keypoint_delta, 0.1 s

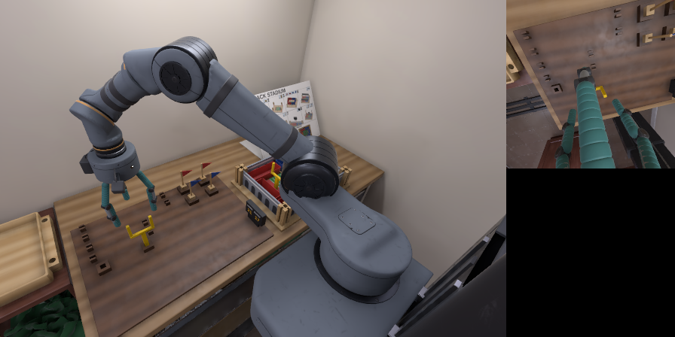R -303 552 473, 1 100 0, 38 0 93, 97. Base. Camera 719, 4 63 78, 100 -6 0

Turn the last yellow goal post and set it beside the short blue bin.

R502500501497499500498500500 B500500500
